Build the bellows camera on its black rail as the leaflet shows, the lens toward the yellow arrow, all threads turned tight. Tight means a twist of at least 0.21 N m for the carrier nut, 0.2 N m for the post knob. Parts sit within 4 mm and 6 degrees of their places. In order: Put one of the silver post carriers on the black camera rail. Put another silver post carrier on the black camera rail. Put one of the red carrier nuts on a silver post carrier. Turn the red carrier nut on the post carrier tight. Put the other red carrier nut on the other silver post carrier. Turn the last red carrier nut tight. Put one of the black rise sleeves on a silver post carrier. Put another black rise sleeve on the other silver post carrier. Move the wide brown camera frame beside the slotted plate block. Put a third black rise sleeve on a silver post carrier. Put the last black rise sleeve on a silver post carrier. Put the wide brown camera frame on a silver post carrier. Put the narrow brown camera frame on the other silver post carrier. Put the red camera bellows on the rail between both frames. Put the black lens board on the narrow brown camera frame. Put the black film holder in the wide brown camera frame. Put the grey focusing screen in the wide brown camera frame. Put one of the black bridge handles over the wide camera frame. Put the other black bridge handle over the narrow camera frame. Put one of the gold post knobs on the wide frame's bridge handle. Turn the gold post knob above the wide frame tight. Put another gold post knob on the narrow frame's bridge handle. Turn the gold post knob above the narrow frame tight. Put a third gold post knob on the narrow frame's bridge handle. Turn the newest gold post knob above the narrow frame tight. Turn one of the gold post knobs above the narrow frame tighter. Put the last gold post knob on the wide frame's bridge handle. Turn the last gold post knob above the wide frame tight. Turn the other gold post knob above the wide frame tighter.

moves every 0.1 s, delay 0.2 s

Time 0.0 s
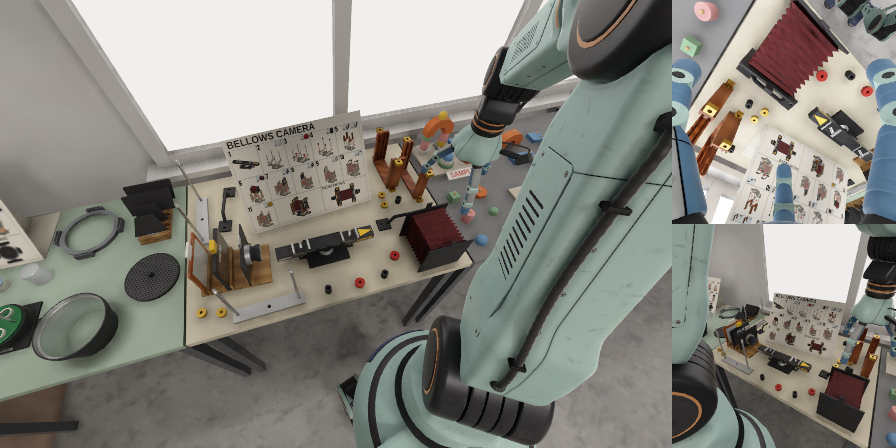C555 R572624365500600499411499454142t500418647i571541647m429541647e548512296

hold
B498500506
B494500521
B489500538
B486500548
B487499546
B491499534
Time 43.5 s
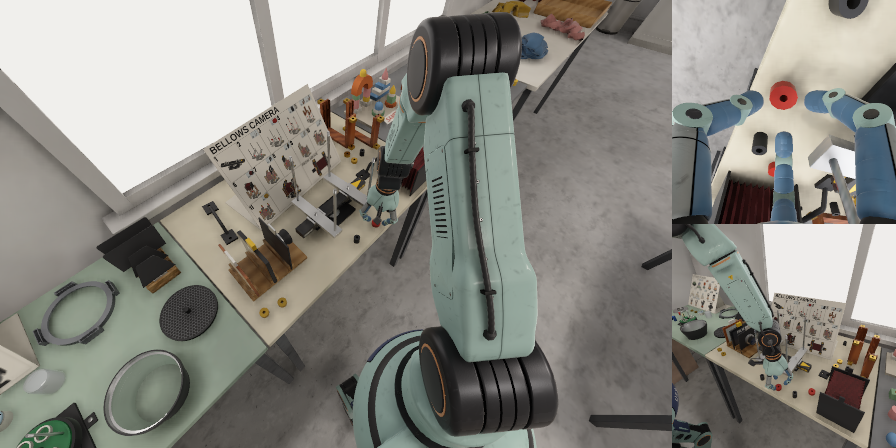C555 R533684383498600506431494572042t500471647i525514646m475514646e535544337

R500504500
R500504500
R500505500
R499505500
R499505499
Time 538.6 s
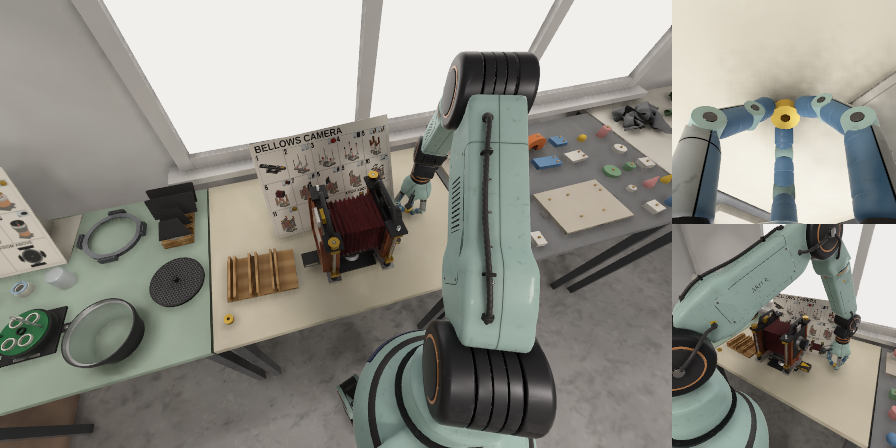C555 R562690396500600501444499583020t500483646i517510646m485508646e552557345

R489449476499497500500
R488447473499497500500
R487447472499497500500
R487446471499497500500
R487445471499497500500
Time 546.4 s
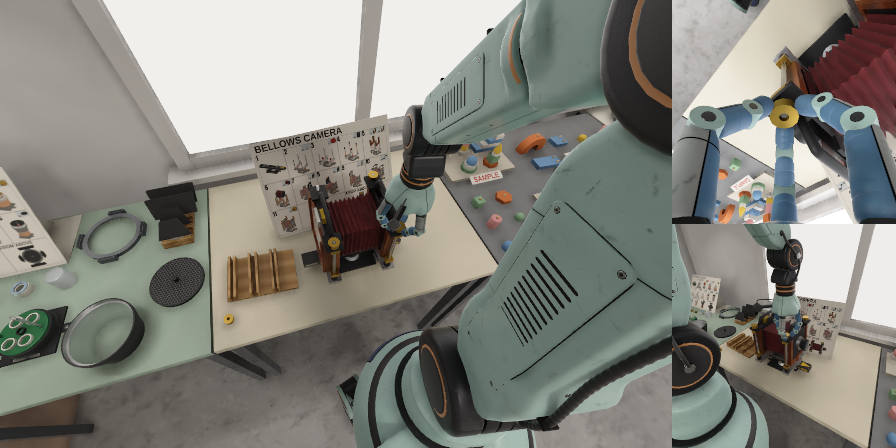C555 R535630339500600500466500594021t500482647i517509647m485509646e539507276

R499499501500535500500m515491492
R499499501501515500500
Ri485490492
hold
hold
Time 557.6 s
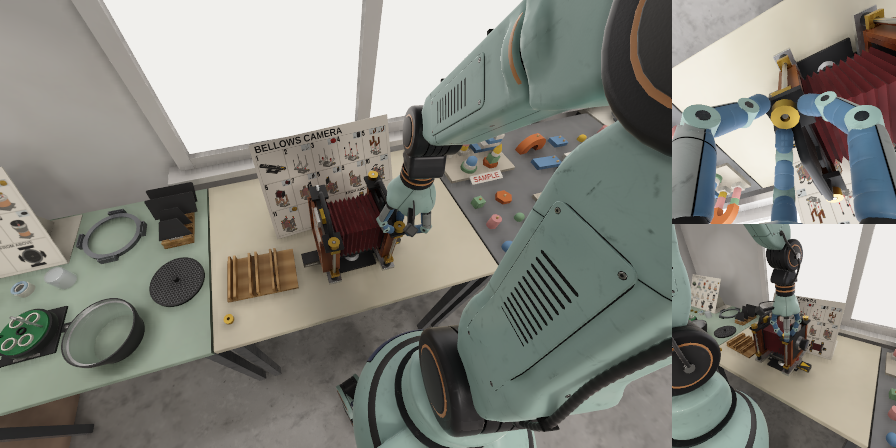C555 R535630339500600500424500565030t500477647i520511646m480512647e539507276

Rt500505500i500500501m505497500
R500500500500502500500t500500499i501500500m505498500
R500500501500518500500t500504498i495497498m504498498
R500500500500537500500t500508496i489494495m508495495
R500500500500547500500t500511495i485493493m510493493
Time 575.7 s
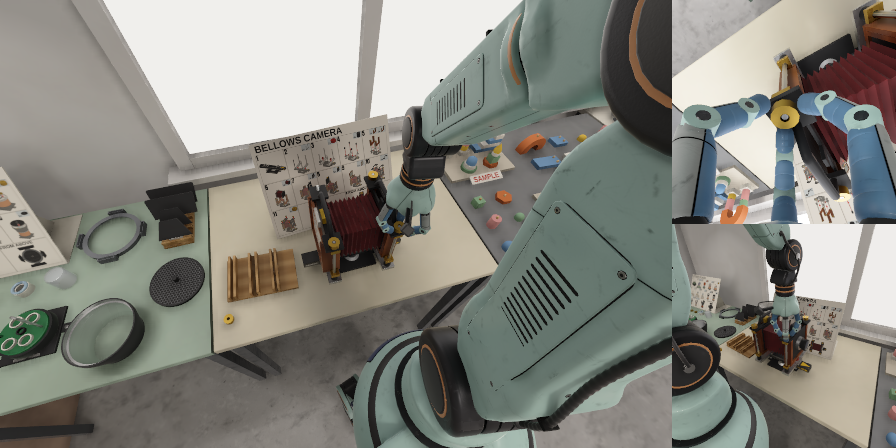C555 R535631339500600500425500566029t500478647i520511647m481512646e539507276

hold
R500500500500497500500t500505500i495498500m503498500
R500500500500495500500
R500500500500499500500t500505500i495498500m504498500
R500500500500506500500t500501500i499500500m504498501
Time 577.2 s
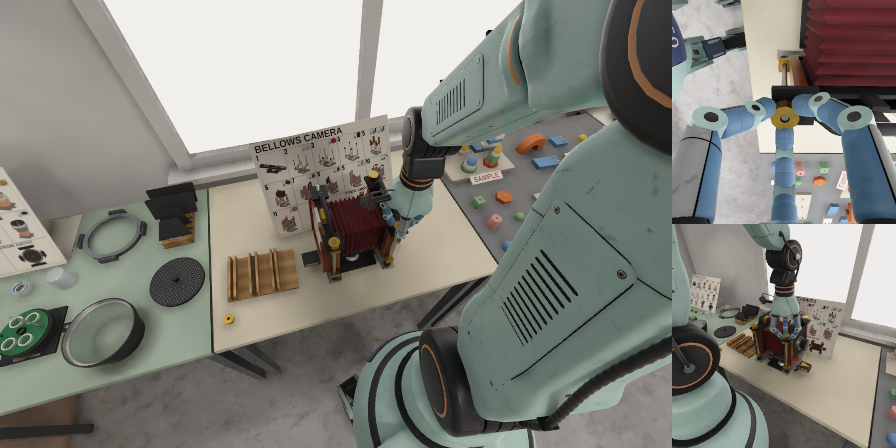C555 R535631339500600499526501597019t500483646i517507647m485509646e540507276

R500500500500500500500
hold
hold
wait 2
R501500501500504500500t500506497i490497496m507495496
R501499501t500499500i499500500m501500500
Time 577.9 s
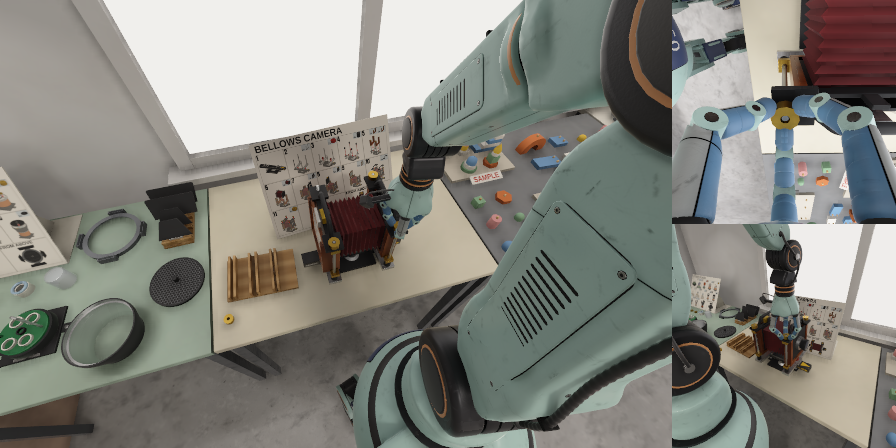C555 R535631339500600499526501597019t500484646i516508647m485509646e539507276

R501499501500483499500t500498500i502501500m498501500
R501500501501459499500t500497500i503502500m497502500
R500500500500449500500t500498500m497502500
R500500500500448500500m498501500
R500500500500448500500t500498500i501501500
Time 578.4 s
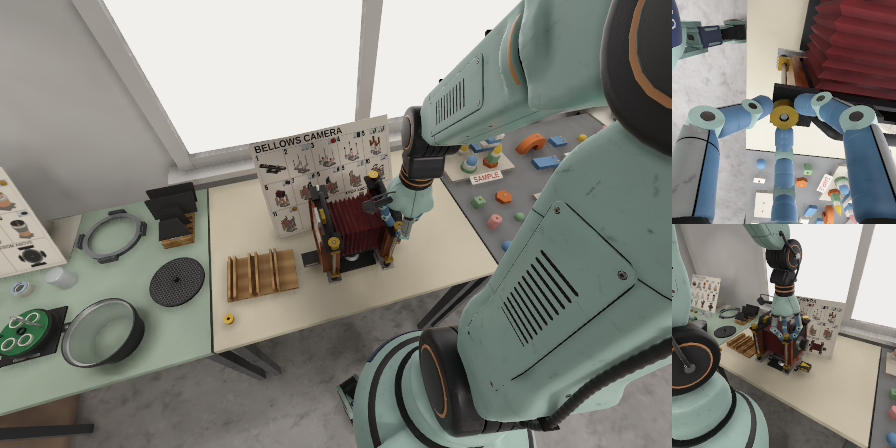C555 R535631339500600500500500600025t500480647i518509647m483510646e539507276

R500500500500451500500i501501500
R500500500500470500500
R500500500500489499500i500501500
hold
Rm499500501
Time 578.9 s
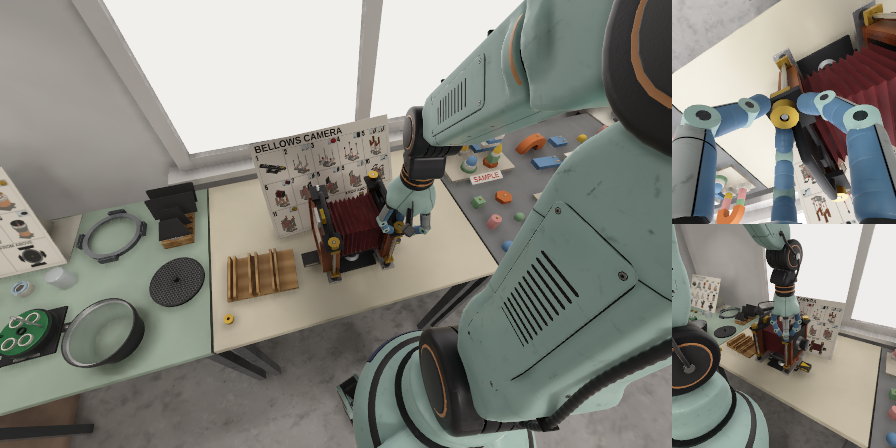C555 R535631339500600500424500565029t500478647i520511647m481511646e539507276

Rt500503500i497499500m501499501
R500500500500498500500t500505500i494497499m504498500
R500500500500496500500t500505500m505497500
Rt500505500i495497500m505497500
R500500500500502500500t500502499i497498499m503498499
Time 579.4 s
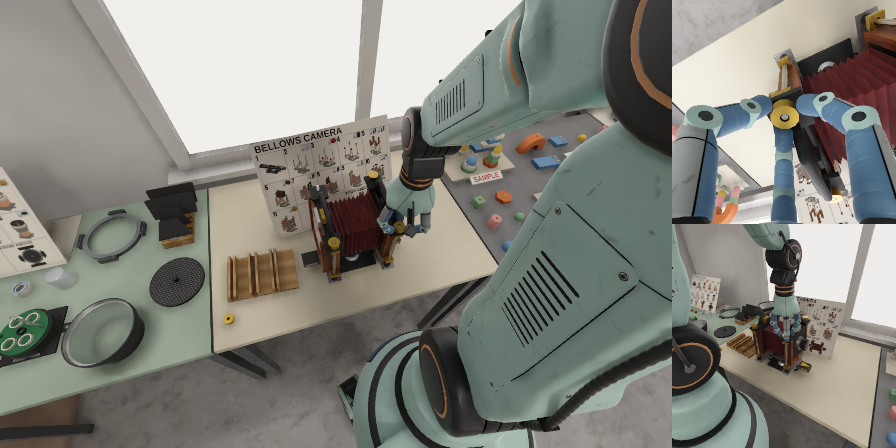C555 R535631339501600500422500563025t500480647i518510647m482511647e539507276

R500500500500518501500t500507497i491495495m509495495
R500501500500537501500t500511494i485491491m515492491
R500500500500547500500t500513493i483491490m516491490
R500500500500550500500m515491491
R500499500500550500500
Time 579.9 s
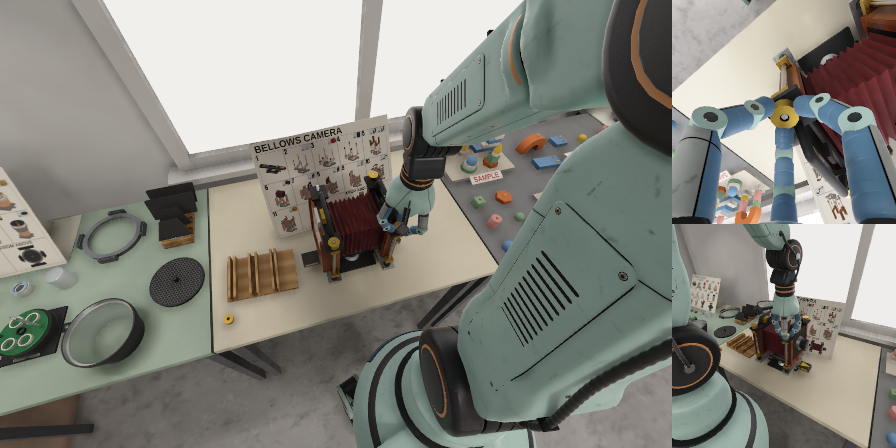C555 R535631339500600500441500581020t500482647i516509647m485509646e539507276

R500499500500549500500
R500499500500535500500
R500499500500515500500
hold
hold
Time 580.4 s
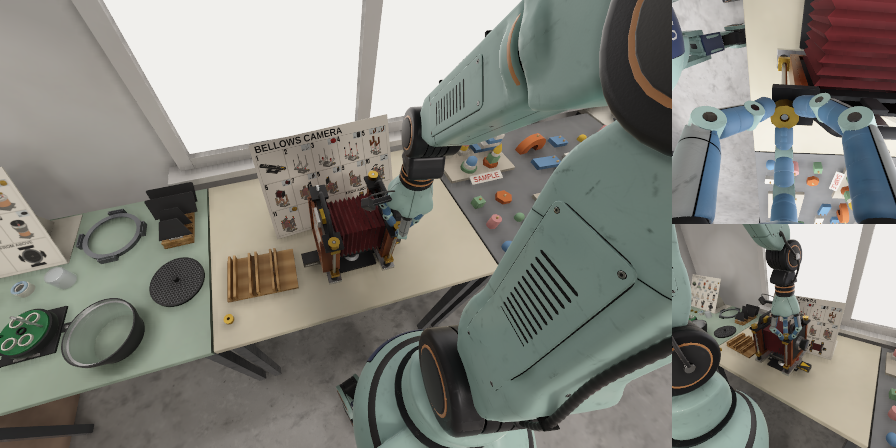C555 R535631339501600499523500597019t500483646i516508646m485509646e539507276

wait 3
R500498501
hold
hold
R500499500500505500500t500510496i487494493m511494494
Rt500503499i495498498m504498498
R500499500500484500500t500499500i501500500m499500500
R500499500500460500500t500497500i503502500m497501500
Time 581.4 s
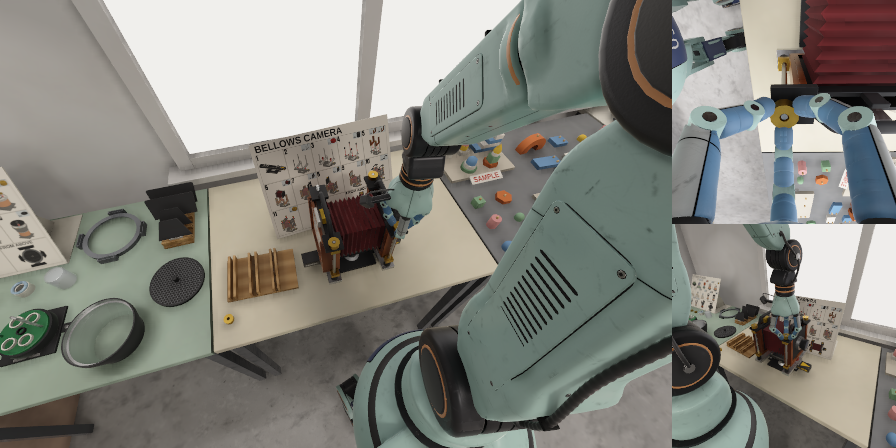C555 R535631339501600499528500596020t500482646i516508646m485508646e539507276

R500499500500449500500t500497500m498502500
R500500500500447500500
R500500500500447500500i501500500m499501500
R500500500500451500500t500499500i501501500m499501500
R500500500500469500500m499501500
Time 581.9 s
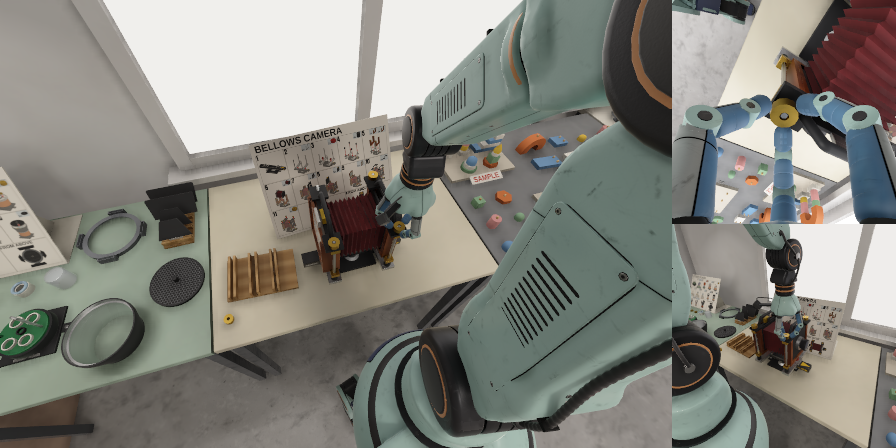C555 R535630339500600500452500588027t500478647i519510647m482510646e539507276

Rm499501500
hold
hold
hold
hold
R500501500
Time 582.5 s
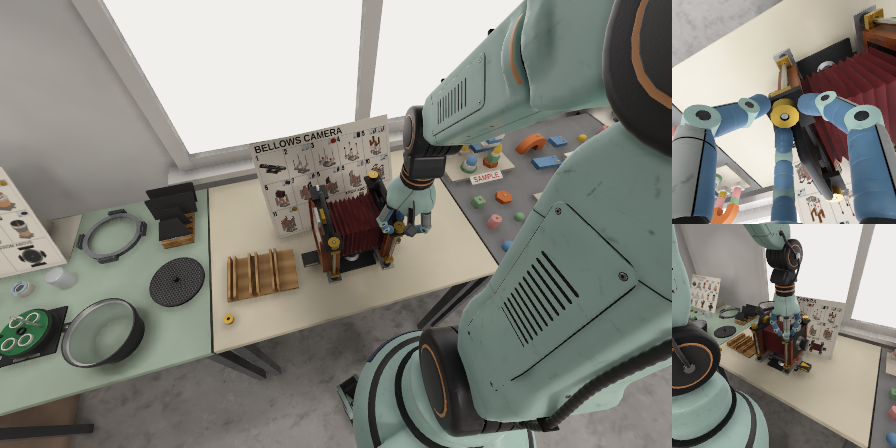C555 R535630339500600500424500565029t500478647i520511647m480511646e539507276

hold
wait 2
R500500500500497500500t500505500i495498500m504498500
R500500500500495500500
R500500500500498500500t500505500i495497500m504498500
R500500500500505500500t500501500i500500499m504498500
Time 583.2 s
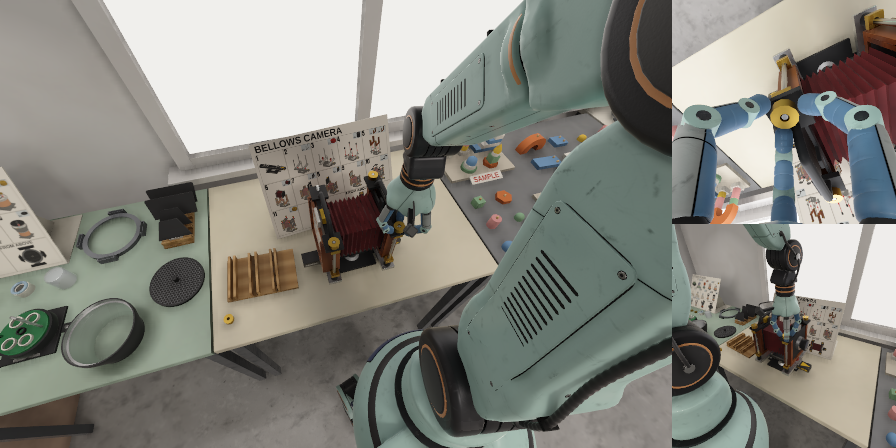C555 R535631339500600500422500562025t500480647i518511647m482510646e539507276

R500500500500524500500t500503499i496497498m503499499
R500500500500541500500t500508497i489494495m508495496
R500500500500548500500t500512494i484491492m513491492
R500500500500550500500t500514493i483491491m515489491
R500500500500550500500m514489491
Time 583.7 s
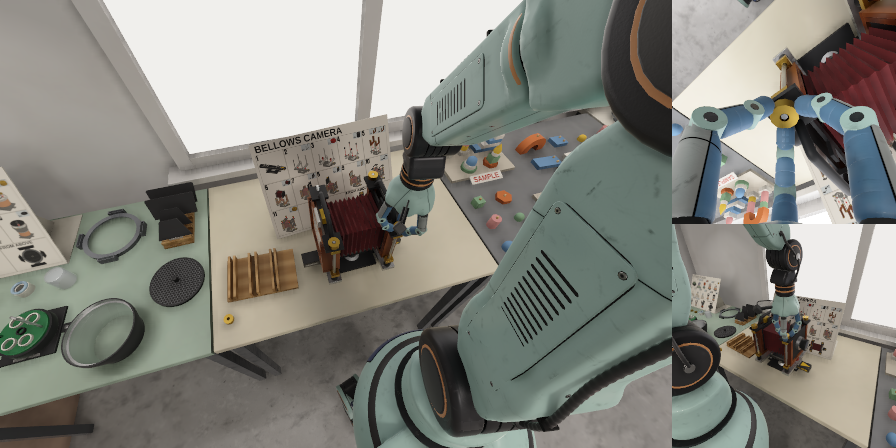C555 R535631339500600500446500584021t500482647i517509647m485510647e539507276

R500499500500547500500
R500499500500529500500m513488491
R500499500500510500500
Rt500511495i487492493m511490493
Rt500509496i490493495m509491495
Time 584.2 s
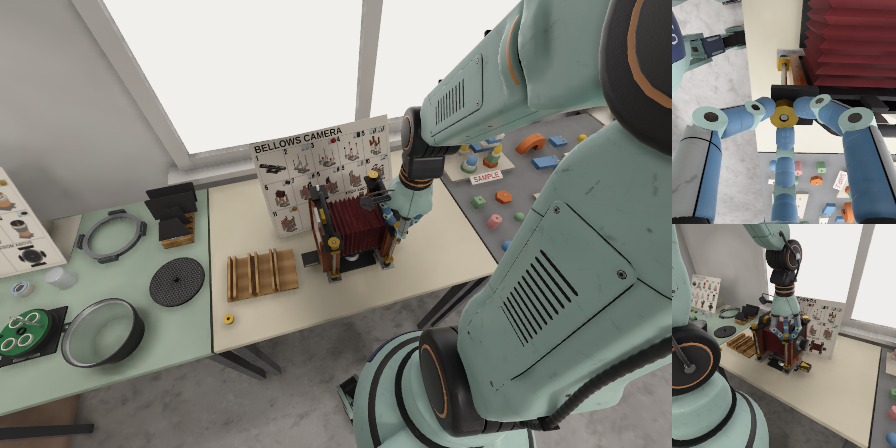C555 R535631339501600499524500597019t500483647i515509646m486510646e539507276

hold
hold
Rm509491494
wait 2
R500499499500504500500t500506497i494496497m506494497
Rt500501500i499499500m501499500
R500499500500484500500t500498500i501501500m498501500
R500499500500460500500t500496500i503502500m497502500
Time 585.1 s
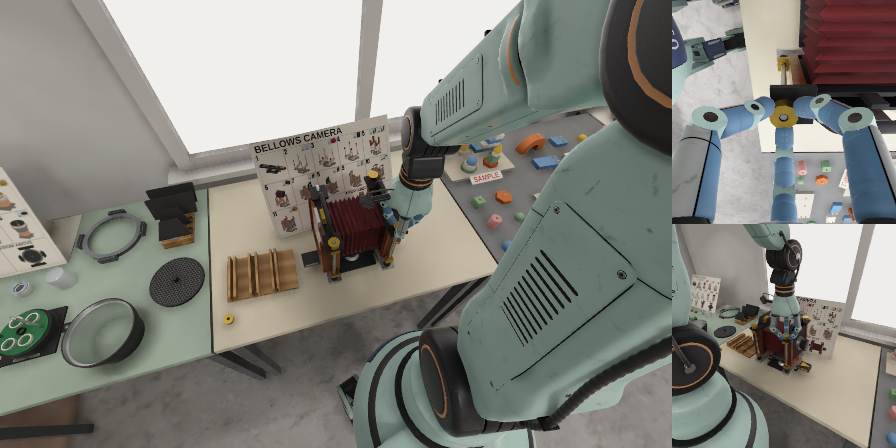C555 R535631339501600499528500596020t500482647i515509646m485509646e539507276

R500499500500449500500i503501499m497502499
R501500500500448500500t500498500
R500500500500447500500
R500500500500451500500
R500500500500469500500m499500501
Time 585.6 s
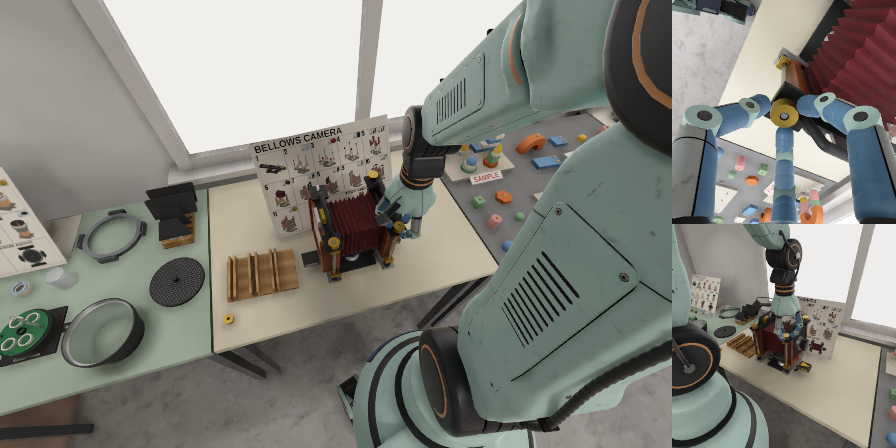C555 R535630339500600500461500592028t500478647i519511646m481511646e539507276

hold
hold
hold
Ri501500501
hold
R500501500
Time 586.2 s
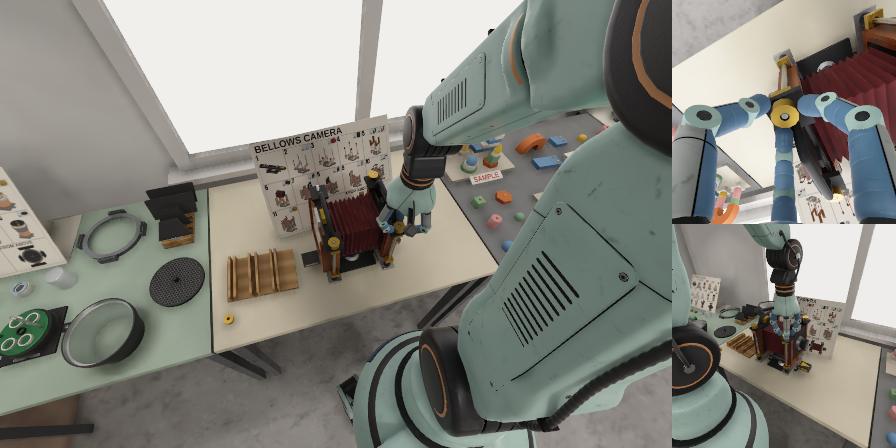C555 R535630339500600500424500565030t500478647i520512647m480512647e539507276

hold
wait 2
R500500500500497500500t500506500i495497500m505497500
R500500500500494500500
R500500500500498500500t500506500i495497500m505497500
R500500500500506500500t500501499i499499499m505497499
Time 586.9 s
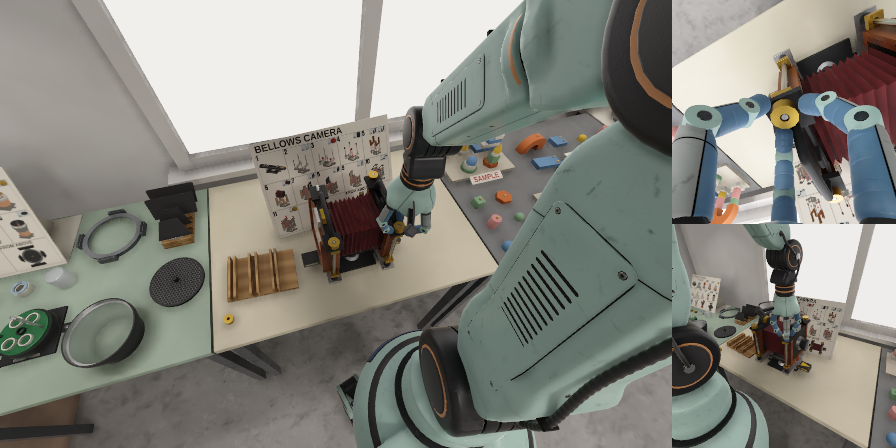C555 R535631339500600500423500563028t500479647i519511647m481511647e539507276

R500500500500524500500t500506497i493496496m507496496
R500500500500541500500t500511495i486492493m512492493
R500500500500549500500t500515493i481491490m516489490
R500500500500550500500
R500499501500550500500
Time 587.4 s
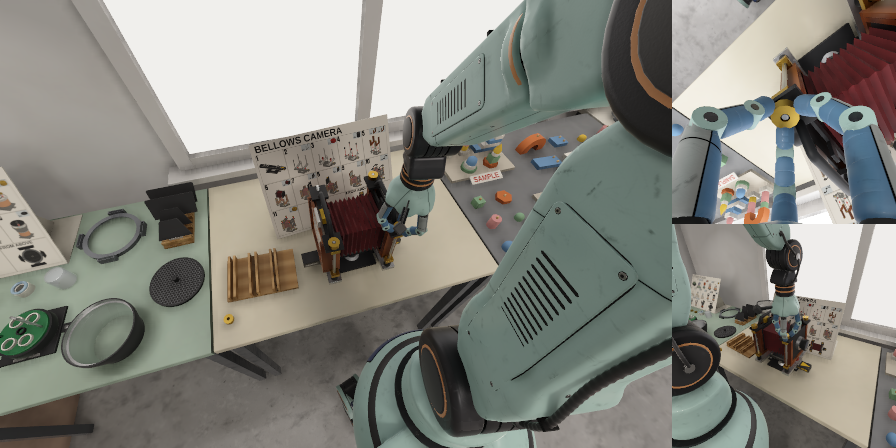C555 R535631339500600500446500584020t500482647i517508647m485510647e539507276

R500499501500547500500
R500499501500529500500
R501499501501510500500
hold
Ri482494491m515489491
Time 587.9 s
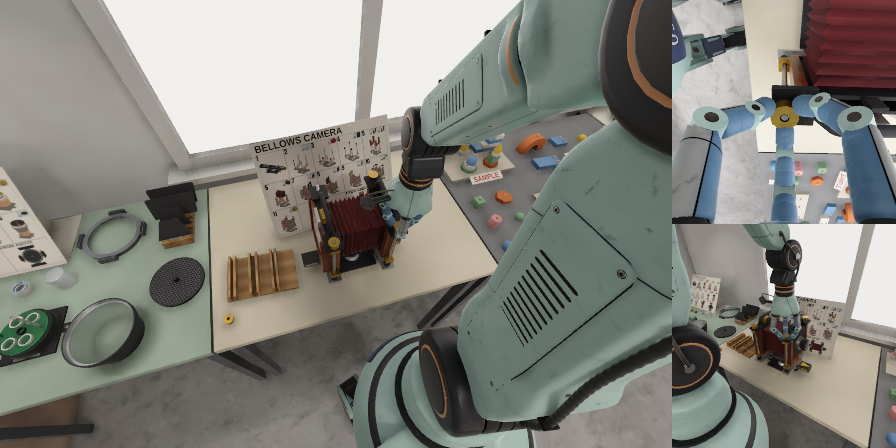C555 R535631339501600499524501597019t500483647i516508647m485509647e539507277

Rt500512494i484494492m513490492
R500499501500503500500t500505498i493498497m506496497
R500499501500505500500t500499500i501500500m500501500
R501499500500488500500t500497500i503501500m498502500
R501500500500464500500t500496500i504503500m496502500
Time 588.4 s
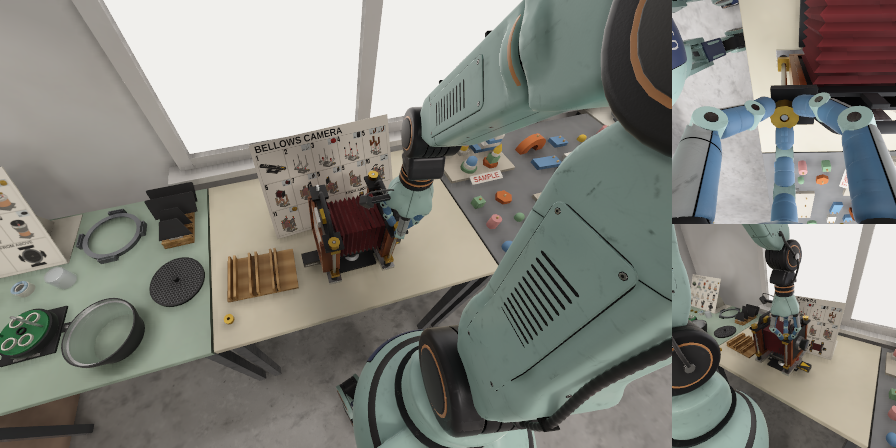C555 R535631339501600500528500596020t500482647i516508647m485509647e539507276

R500500500500451500500
R500500500500447500500
R500500500500446500500i500501500
R500500500500449499500m499500500
R500500500500466499500
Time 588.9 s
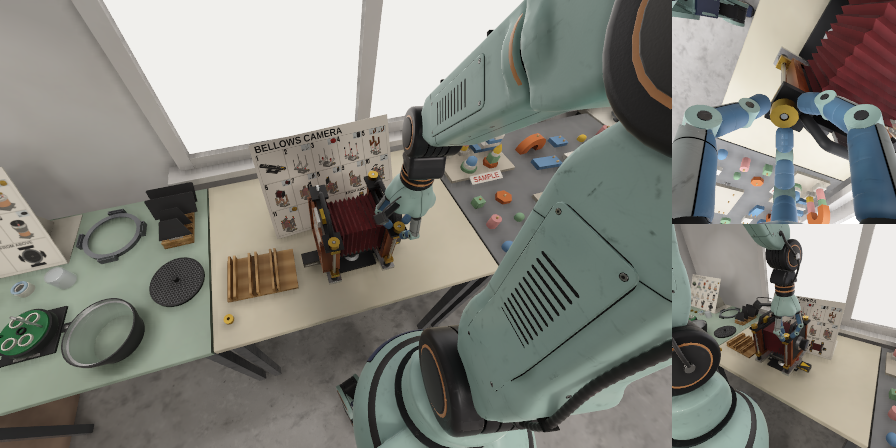C555 R535631339500600500465500594030t500478647i521510647m481512647e539507276

R500500500500486500500
hold
hold
hold
R499500500500497500500t500506500i495498500m505497500
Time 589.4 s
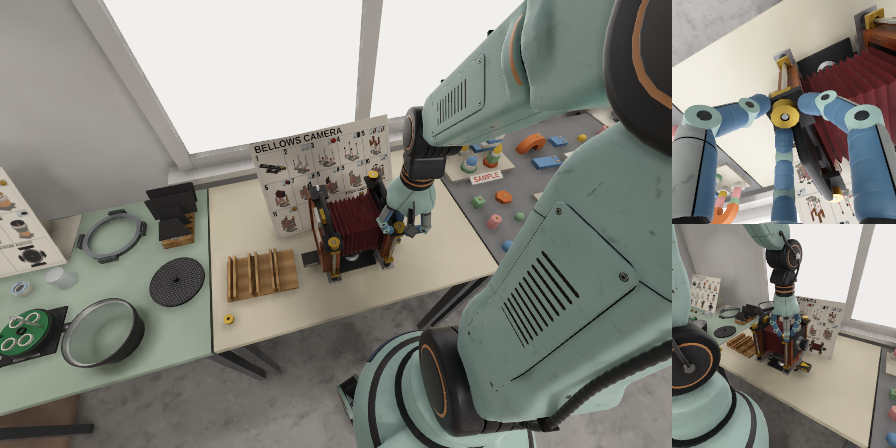C555 R535631339500600500424500565030t500477647i521511647m480512647e539507276

R499500500500495500500
R500500500500498500500t500506500i495498500m505497500
R500500500500506500500t500501499i495497499m501499499
R500500500500524500500t500505498i495497498m505497498
R500501500500541500500t500510495i489494494m511493494
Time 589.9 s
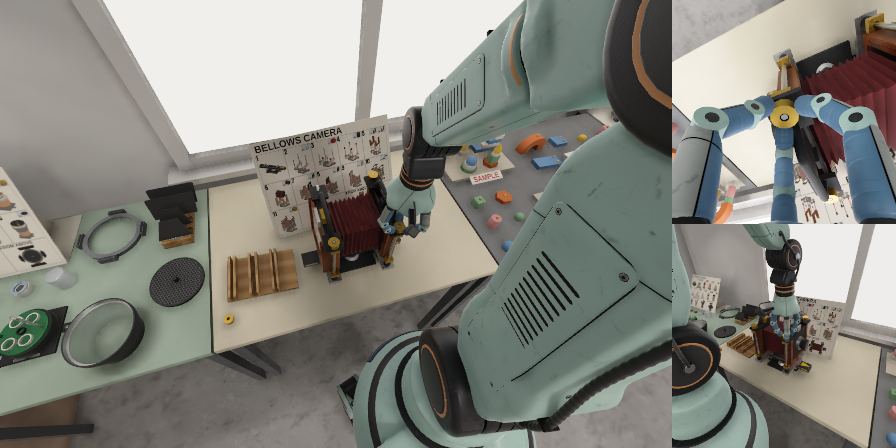C555 R535630339500600500424500564022t500482648i517509647m483510648e539507276

R500500500500548500500t500514493i484492491m516490491
R500500500500550500500t500515493i483491490m517489490
R500500500500551501500
R500499501500547501500m516490491
R500499501500529500500
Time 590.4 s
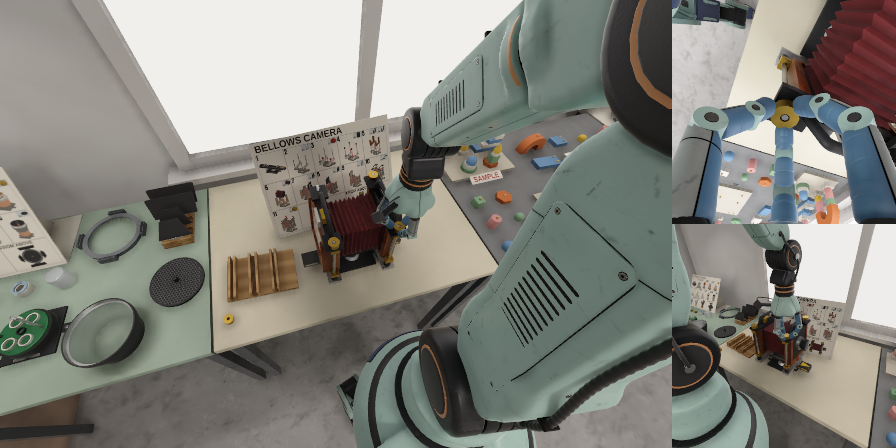C555 R535631339501600500490500599019t500483647i516508647m485509646e539507276

R500500500500510500500
hold
Rt500512495i485493492m513492493
R500499501500500500500t500509497i489496495m509494496
R500499501500503500500t500504498i495498498m504498498
R500500500500506500500t500500499i501500500m500501500
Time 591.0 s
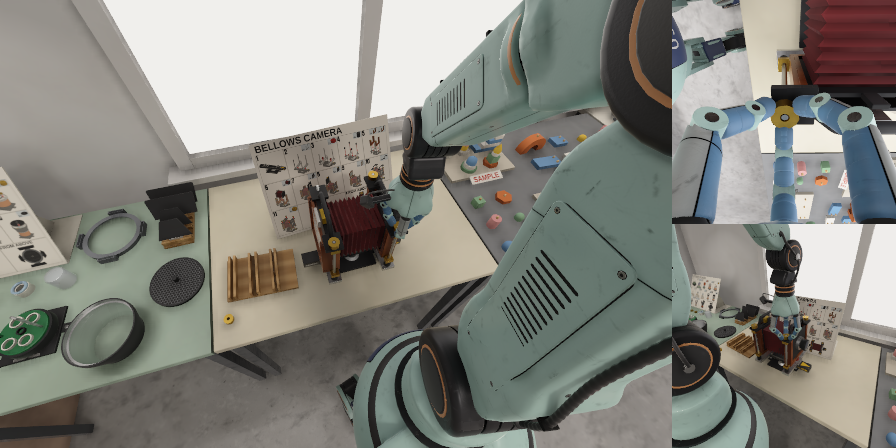C555 R535631339500600500525500597019t500483647i516508647m485509646e539507276

R500500500500488500500t500498500i502501500m498501500
R500500500500464500500t500496500i504502500m496502500
R500500500500451500500
R500500500500447500500
R500500500500447499500t500499500i500501500
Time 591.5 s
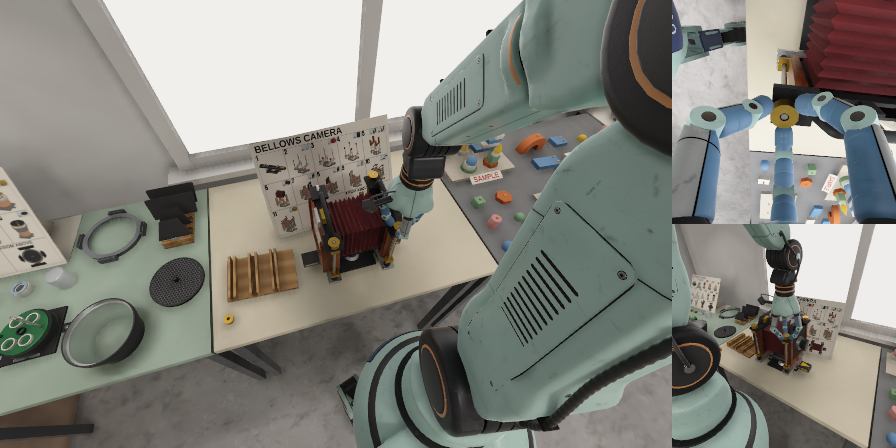C555 R535631339500600500505500600025t500480647i519510647m482510647e539507276

R500500500500449499500
R500500500500465500500
R500500500500486500500
R500500500500497500500
hold
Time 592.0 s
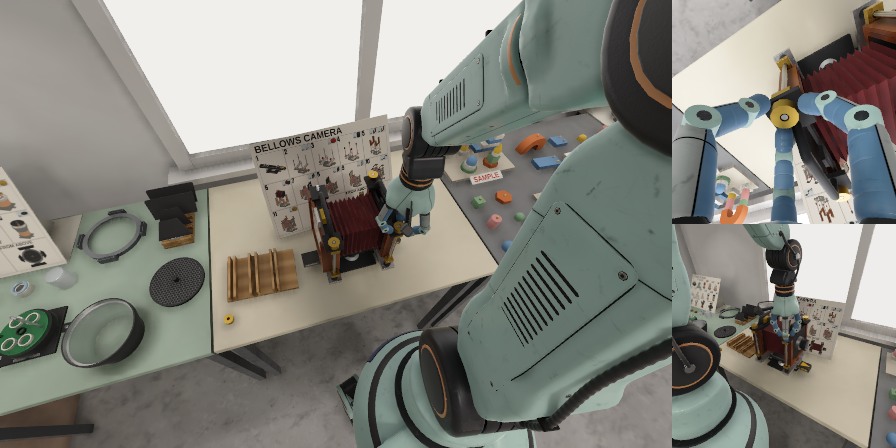C555 R535631339500600500425500566030t500477647i520511647m480511647e539507276

hold
hold
R500500500500497500500t500506500i495498500m505497500
R500500500500495500500
R500500500500499500500t500506500i495497500m505497500
R500500500500506500500t500501499i499499499
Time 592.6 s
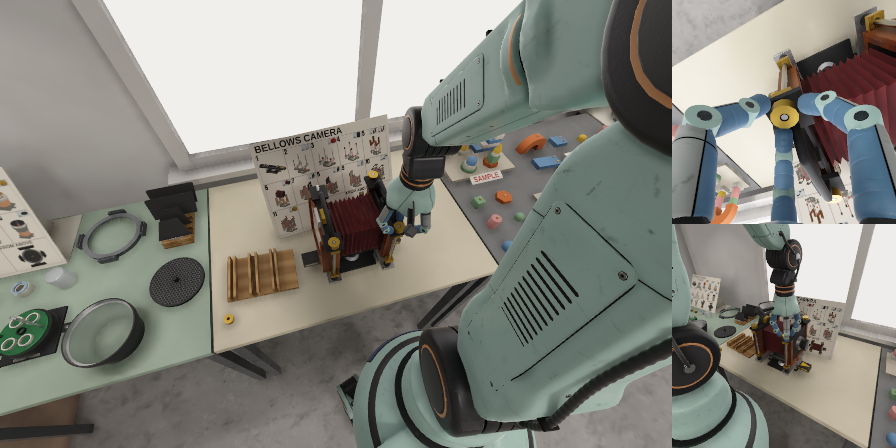C555 R535631339500600500422500563028t500479647i519511647m481511647e539507276

R500500500500523500500t500506497i492496496m507496496
R500500500500541500500t500511494i486492492m513492492
R500500500500549500500t500514494i483491491m515490491
R500500500500550500500t500514494i482491491m515489491
R500499500500551501500
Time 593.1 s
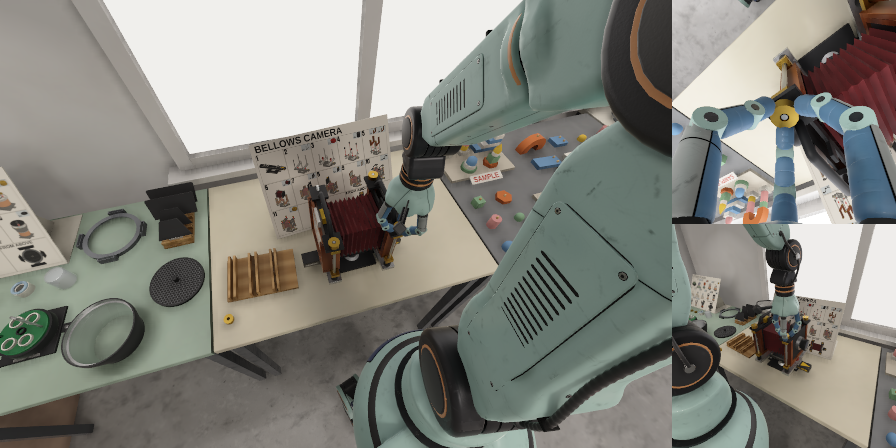C555 R535631339500600500446500584020t500483647i517509647m485510647e539507276

R500499500500547501500
R500500500500529500500m515488491
hold
Rt500512494i486493492m513490492
R501499500500500500500t500510496i488494494m510491494
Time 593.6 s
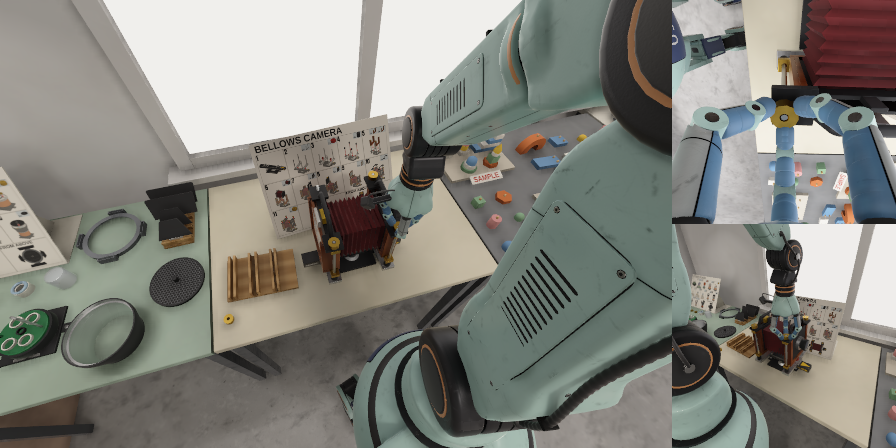C555 R535631339500600499525501597019t500483647i516509647m485509646e539507276

Rt500508496i490495495m509492495
R500500500501504500500t500504498i495498498m504497498
R500500500501506500500t500499500i500501500m499500500
R500499500500488500500t500498500i502501500m498501500
R500500500500463500500t500496500i503502500m496502500
R500500500500450500500i503501500
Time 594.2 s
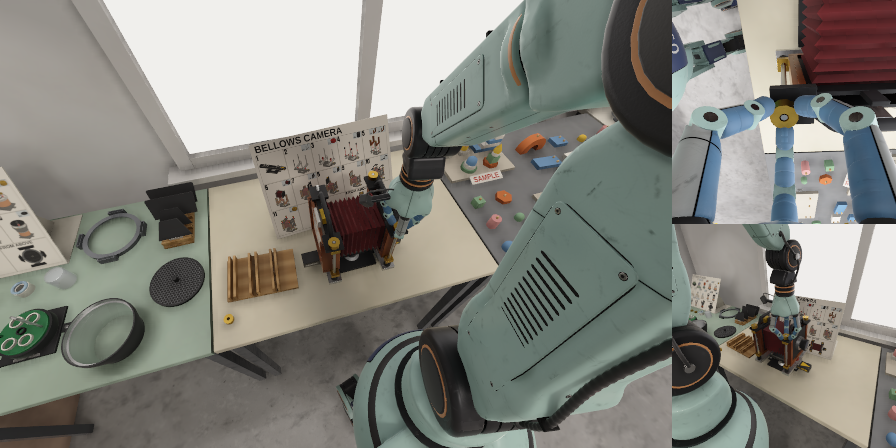C555 R535631339500600500528500596023t500481647i517510647m484510647e539507276

R500500500500448499500t500498500i502501500
R500500500500447499500t500498500
R500500500500448500500t500499500
R500500500500465500500
hold
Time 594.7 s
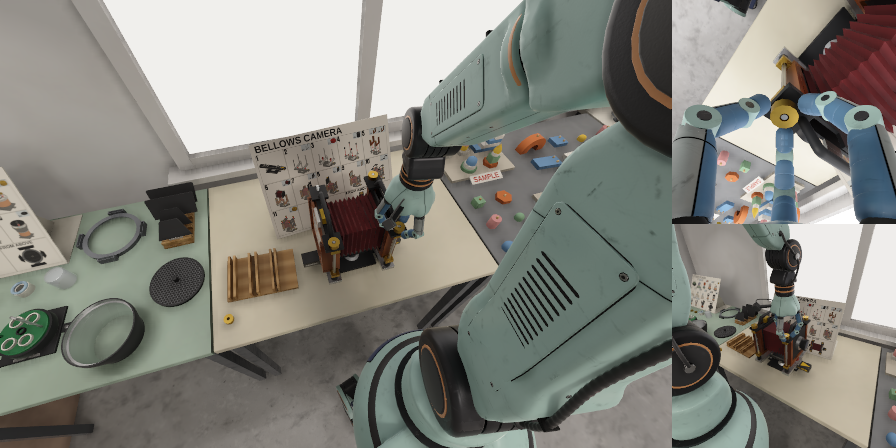C555 R535631339500600500447500585030t500477647i520512647m481512647e539507276

R500500500
R500500500500500500500
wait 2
R500500500500497500500t500506500i495497500m504497500
R500500500500495500500
R500500500500498500500t500506500i495497500m505497500
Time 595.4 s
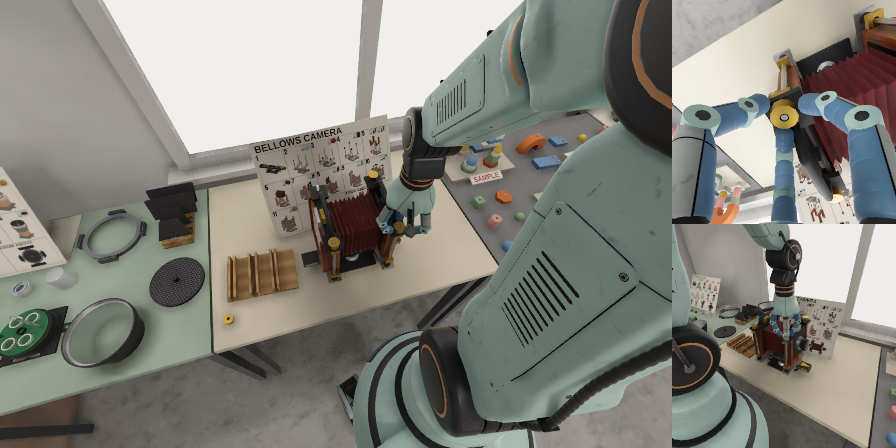C555 R535631339500600500424500565030t500477647i520512647m481512647e539507276

R500500500500506500500t500501500i495497500m502498500
R500500500500524500500t500506497i493496497m506496497
R500500500500541500500t500511495i487493493m512492493
R500500501500548500500t500513493i484493490m516490490
R500500501500549500500t500514493i482493490m516489490
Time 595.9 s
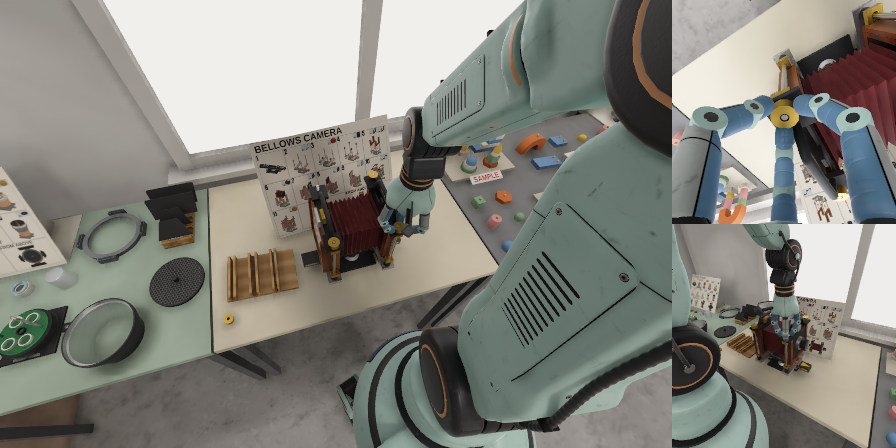C555 R535631339500600500432500574021t500482647i516508648m484510647e539507276

R501500501500550500500t500513494
R501499501500547501500i482494491
R501499501500529501500i482495491
R501499500500511500500
hold
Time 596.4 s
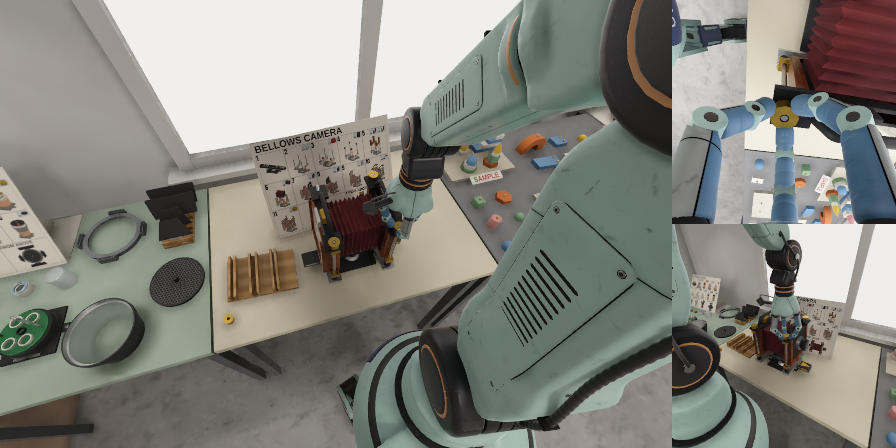C555 R535631339500600499522501598019t500483646i516507646m485509646e540507277

hold
R501499500500503500500t500511495i485495493m513490493
Rt500505498i493498497m505496497
R501499500500483500500t500499500i501500500m499500500
R501499500500460500500t500497500i502501500m498501500
